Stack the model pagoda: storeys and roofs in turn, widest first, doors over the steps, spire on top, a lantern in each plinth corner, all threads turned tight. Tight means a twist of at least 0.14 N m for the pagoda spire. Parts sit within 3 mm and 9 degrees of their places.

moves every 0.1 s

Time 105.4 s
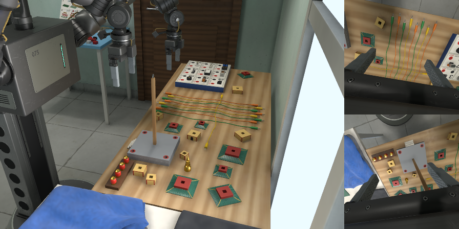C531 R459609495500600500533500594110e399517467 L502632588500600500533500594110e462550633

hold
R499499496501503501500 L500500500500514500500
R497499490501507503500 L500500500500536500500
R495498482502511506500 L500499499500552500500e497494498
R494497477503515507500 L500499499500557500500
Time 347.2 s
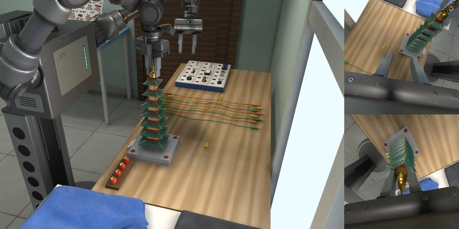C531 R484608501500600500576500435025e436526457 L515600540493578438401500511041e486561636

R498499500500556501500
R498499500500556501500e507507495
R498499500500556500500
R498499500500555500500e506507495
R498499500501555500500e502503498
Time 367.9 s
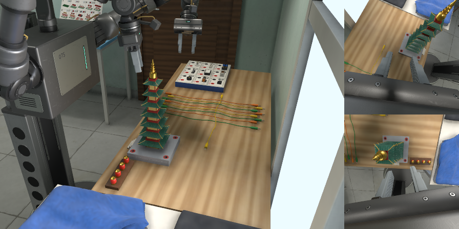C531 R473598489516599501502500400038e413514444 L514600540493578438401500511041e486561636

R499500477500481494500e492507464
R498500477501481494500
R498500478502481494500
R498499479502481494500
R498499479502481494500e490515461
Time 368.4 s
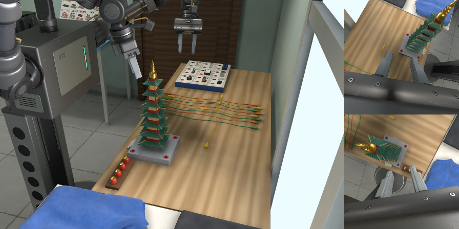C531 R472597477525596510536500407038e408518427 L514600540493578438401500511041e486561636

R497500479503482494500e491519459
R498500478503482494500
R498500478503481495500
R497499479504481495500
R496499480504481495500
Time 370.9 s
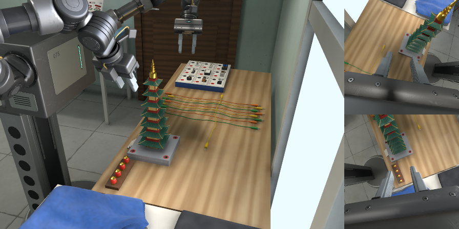C531 R468597454522587545590500456038e393541395 L515600540493578438401500511041e482560634

R514500496 L514500496 B486500500
R515500496 L515500496 B485500500
R516500495 L516500495 B484500500
R516500495 L516500495 B483500500
R516500495 L515500495 B483500500
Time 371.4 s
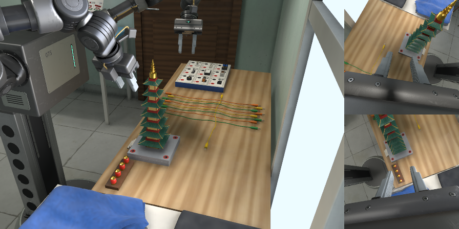C531 R468597454522587545590500456038e390540399 L514600540493578438401500511041e477559630

R516500495 L516499495 B483500500
R516500495 L516499495 B484500500
R515500495 L516500496 B484500500
R515500496 L515501496 B485500500
R514500496 L514500496 B486500500
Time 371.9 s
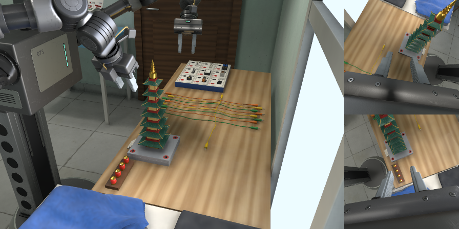C531 R468597454522587545590500456038e388540405 L514600540493578438401500511041e471557626

R513499496 L513500496 B487500500
R512500496 L512500496 B488500500
R511500497 L510500496 B489500500
R509500498 L509500497 B491500500
R507500498 L508500498 B493500500
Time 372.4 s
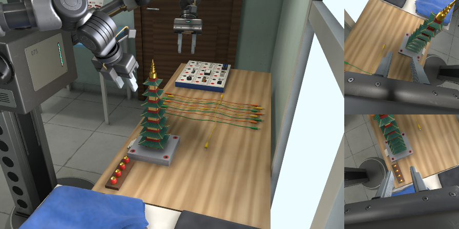C531 R468597454522587545590500456038e387540410 L514600540493578438401500511041e467556621

R505500498 L505500499 B495500500
R504500499 L504500499 B496500500
hold
hold
hold
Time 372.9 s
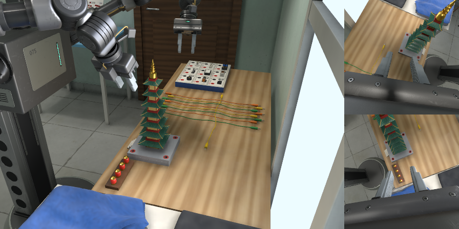C531 R468597454522587545590500456038e386540411 L514600540493578438401500511041e465556620

hold
R497514499500498500495
R493528499500496500500
R490543497500494500500
R489550497500493500500
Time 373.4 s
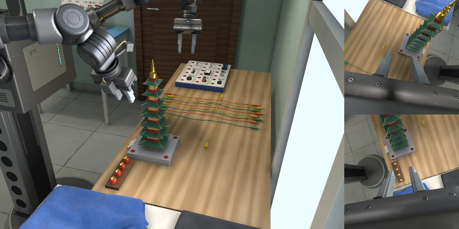C531 R466607453520587546592500460033e386545407 L514600540493578438401500511041e466556620

R487556497500492500500
R487555497500492500500
R487555497500492500500e506532484
R487554497500493500500
R487555497500493500500
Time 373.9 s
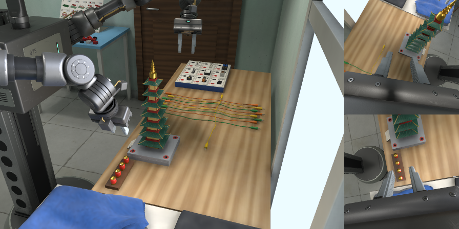C531 R459638452513587548597500475033e389560399 L514600540493578438401500511041e466556620

R487554497500492500500e507535489
R487554497500492500500
R488554497500492500500
R488553497500493500500e507531495
R488550497500493500500e506534495
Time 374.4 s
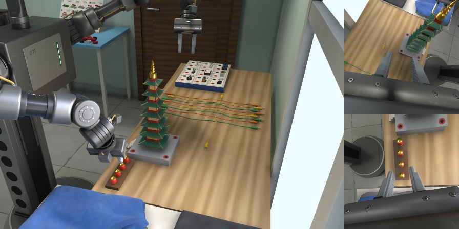C531 R452665450506587550599500488033e393576395 L514600540493578438401500511041e466556620

R490540497500494500500
R493528498500496500500
R497515500
hold
R500500500
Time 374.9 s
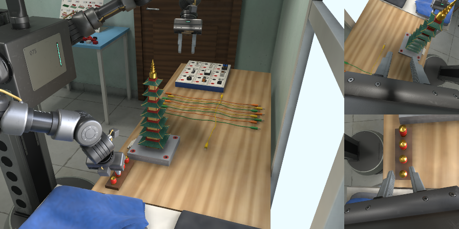C531 R450675450503586550600500493033e395585394 L514600540493578438401500511041e466556620

hold
hold
hold
R500510501
R500521502
R500526501
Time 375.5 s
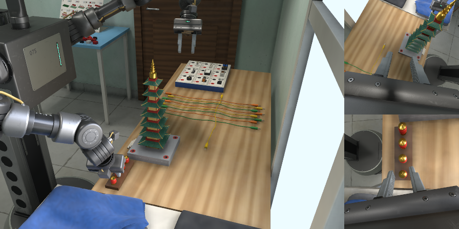C531 R450679450503587550600500493033e396587395 L514600540493578438401500511041e466556620

R500521500
R500513500
hold
hold
R500499500499500499467
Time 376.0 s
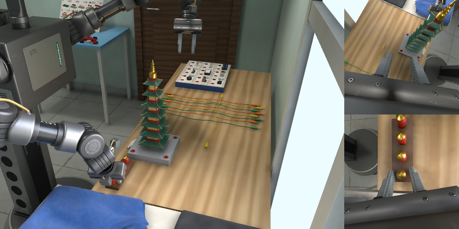C531 R450685450503586550600500493033e397591395 L514600540493578438401500511041e466556620

hold
R499500500500500500500
hold
hold
R500500500
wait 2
